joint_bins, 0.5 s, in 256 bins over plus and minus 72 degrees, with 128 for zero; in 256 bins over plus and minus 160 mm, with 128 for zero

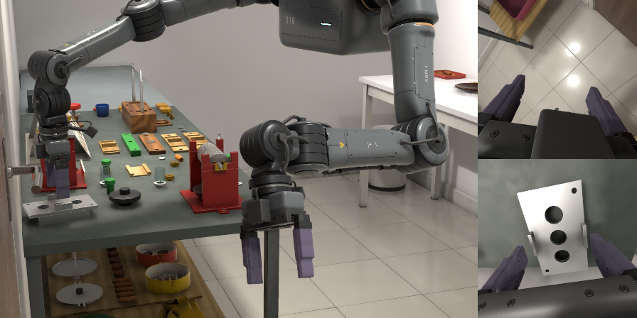R joints 75 18 -98 36 -71 2 116, 624 -269 73, 0 0 -100, 11 99 0, 94. L joints 12 26 0 92 -1 -92 14, 527 493 119, 18 44 -88, 29 -88 -37, 94. Torso joints 498. Base. Camera 1137 1326 593, -52 -81 -27, -84 54 0

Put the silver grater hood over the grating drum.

124 121 125 115 132 132 123 255 128 128 128 128 128 128 128 255 128 128 128 128
